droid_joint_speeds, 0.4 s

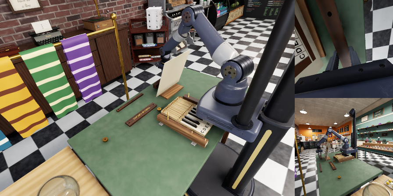R joints 12 62 72 0 47 -107, 579 -110 53, 0 0 -100, 100 9 0, 29. Torso joints 575. Base. Camera -102 782 712, 56 -55 -61, -73 -68 -6

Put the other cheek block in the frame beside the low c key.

[-0.37, -0.25, -0.01, 0.00, 0.26, -0.06, 0.84, 0.000, 0.000, 0.000, 0.000]
